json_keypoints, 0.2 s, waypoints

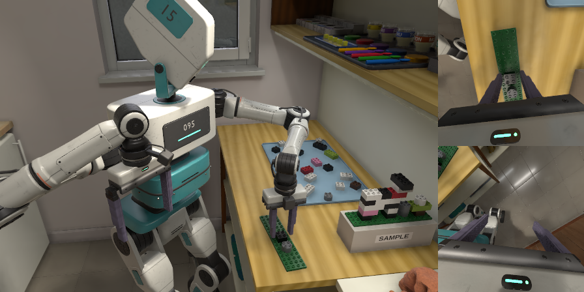R 278 -291 262, 0 0 -100, 0 -100 0, 128. L 435 111 32, 0 1 -100, 61 79 0, 50. Base. Camera 822 -655 775, -58 68 -45, 77 64 -2
{"right": {"points": [278.6, -290.6, 382.2, 278.5, -216.5, 262.3, 278.5, -364.5, 262.2]}, "left": {"points": [434.9, 110.5, 151.6, 456.4, 138.9, 31.7, 413.4, 83.4, 31.4]}, "base": [0.0, 0.0, 0.000]}

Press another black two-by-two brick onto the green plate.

{"right": {"points": [278.0, -290.1, 382.4, 278.0, -216.1, 262.4, 278.0, -364.1, 262.4]}, "left": {"points": [414.6, 147.4, 167.6, 432.4, 178.2, 47.7, 396.5, 117.9, 47.4]}}
